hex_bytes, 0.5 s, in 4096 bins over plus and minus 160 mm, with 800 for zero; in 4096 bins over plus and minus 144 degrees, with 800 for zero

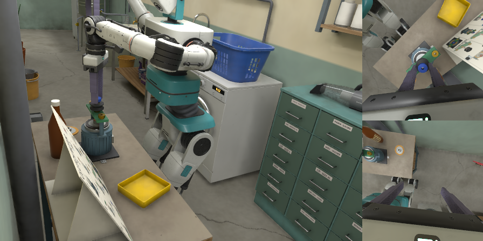R -390 227 1462, 0 100 0, -48 0 88, 128. L -264 434 1038, 0 100 0, -7 0 -100, 40. Base. Camera 1432, 5 43 90, 99 -11 0

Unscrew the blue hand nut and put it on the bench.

800800800800800800000801803806800800851FF7800800800
